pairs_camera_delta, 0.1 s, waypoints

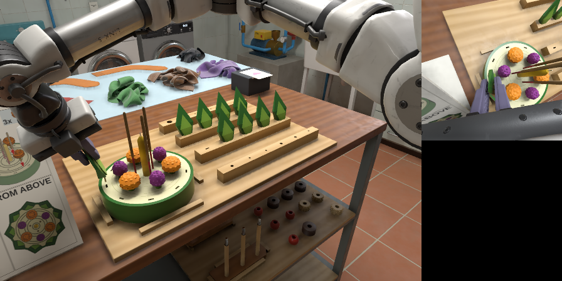R -232 29 561, 12 50 86, 85 -49 17, 11. Base. Camera 1273, -3 -87 -50

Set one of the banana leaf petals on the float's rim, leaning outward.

position x=+1 y=+11 z=+5 rotation rx=-0.2 ry=-0.2 rz=+0.0 grip=-11 | base forward=-1 left=+0 turn_left=+0.0
